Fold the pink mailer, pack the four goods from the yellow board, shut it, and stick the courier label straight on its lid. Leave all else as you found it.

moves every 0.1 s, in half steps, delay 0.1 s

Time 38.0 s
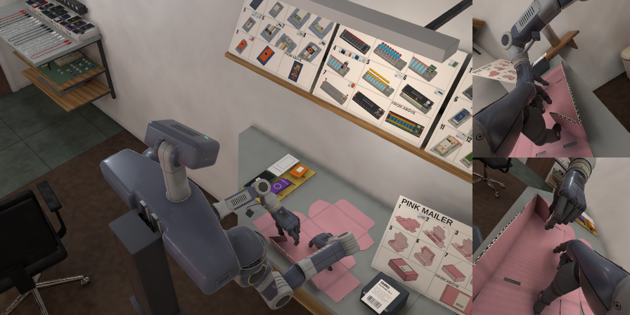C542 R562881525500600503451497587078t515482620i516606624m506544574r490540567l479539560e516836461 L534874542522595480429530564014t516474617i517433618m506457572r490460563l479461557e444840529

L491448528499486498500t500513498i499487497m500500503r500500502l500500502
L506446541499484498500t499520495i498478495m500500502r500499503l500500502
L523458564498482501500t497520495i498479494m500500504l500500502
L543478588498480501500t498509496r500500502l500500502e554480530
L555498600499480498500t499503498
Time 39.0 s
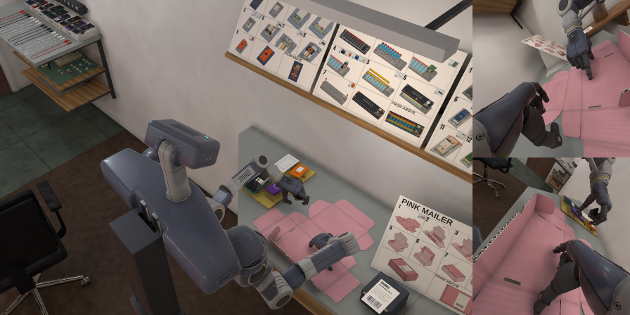C542 R562881525500600503451497587078t515482619i515606624m506544574r490540567l479539560e516836461 L545871579530594486414533539029t516484607i516422608m506457574r490460566l479461560e460832544

L501572502
L501542497
L502514499
Ri503486504
L502512495
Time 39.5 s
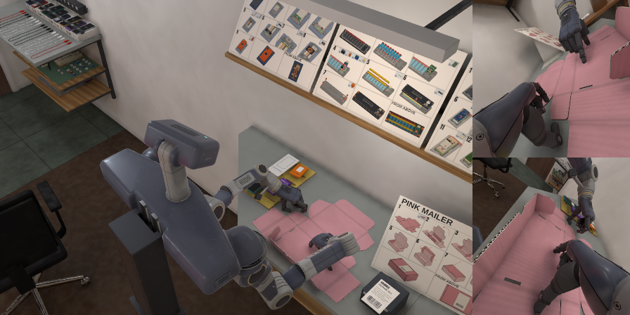C542 R562881525500600503451497587078t514482619i515606624m506544574r490540567l479539560e516836461 L545882581530595487414533539029t516484607i516422607m506457574r490460566l479461560e460831545

L511512486
L518512476
L514510478
Lt501500500
L508512488t502499499
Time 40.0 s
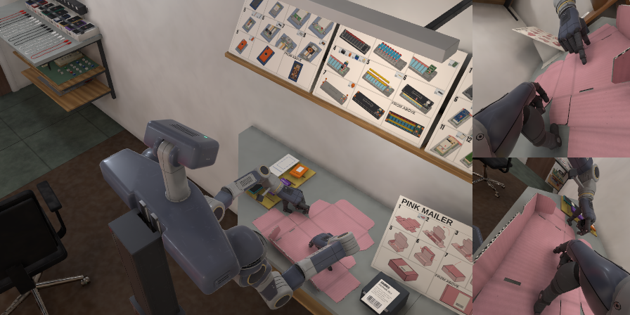C542 R562881525500600503451497587078t514482619i515605624m506544574r490540567l479539560e516836461 L547882579530595488414532539030t514485607i516422607m506457574r490460566l479461560e460832543

L506510489
L506502489496502495500t503498499
L505490491494502492500
L506478489494502492500t504498499
L508472485495504494500t504498499
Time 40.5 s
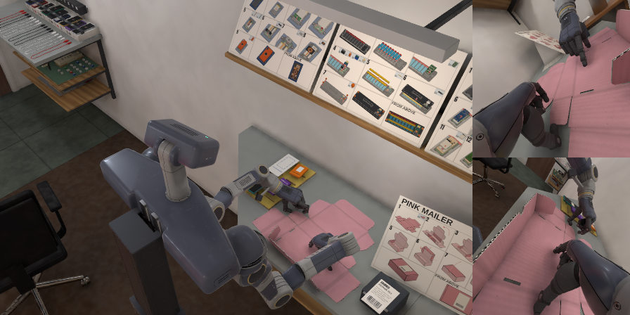C542 R562881525500600503451497587078t515482619i515605624m506544574r490540567l479539560e516836461 L547880579534593485415537539030t514485607i516422608m506457574r490460566l479461560e459832543

L511470482496504495500t504498499
L512474479t505498499
L511486482498502501500
L506502489
L496518502503500505500
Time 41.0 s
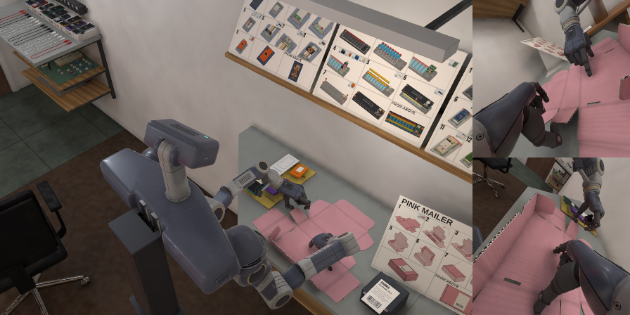C542 R562881525500600503451497587078t514482619i515605624m506544574r490540567l479539560e516836461 L548873577535592484417539540028t516483606i516422607m506457574r490460566l479461560e460832543

L488530512504498509500
L490542511505496511500
L495548509504496509500t498501500
L500532504
L504510498501498502500t497501500
